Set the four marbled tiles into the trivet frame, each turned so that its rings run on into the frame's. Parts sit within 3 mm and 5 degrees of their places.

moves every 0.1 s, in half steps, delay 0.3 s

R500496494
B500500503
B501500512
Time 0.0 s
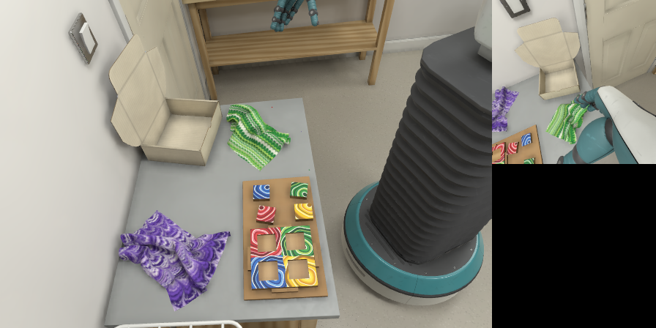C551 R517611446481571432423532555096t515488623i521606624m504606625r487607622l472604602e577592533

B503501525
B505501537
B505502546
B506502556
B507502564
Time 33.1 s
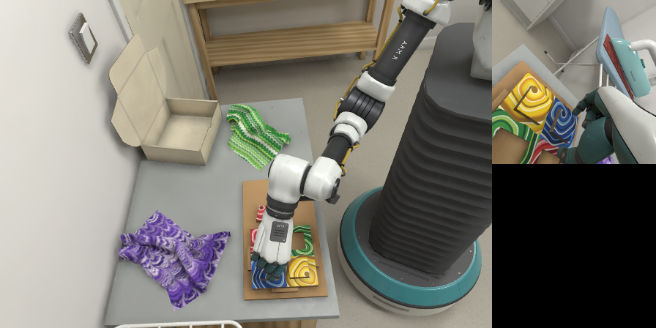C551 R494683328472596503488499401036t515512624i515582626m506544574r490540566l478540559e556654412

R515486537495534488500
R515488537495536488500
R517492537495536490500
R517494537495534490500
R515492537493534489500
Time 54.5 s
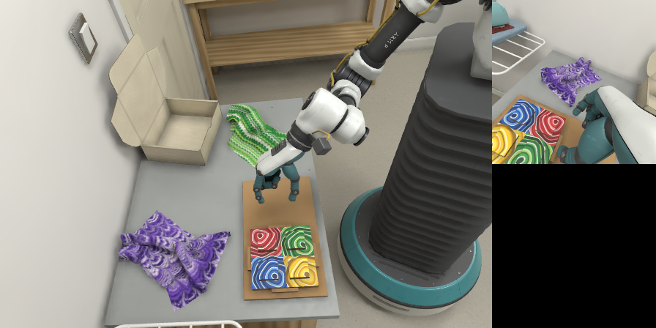C551 R499663355500593464400499497035t515512624i515582626m506543574r490540566l479539559e555654439

done
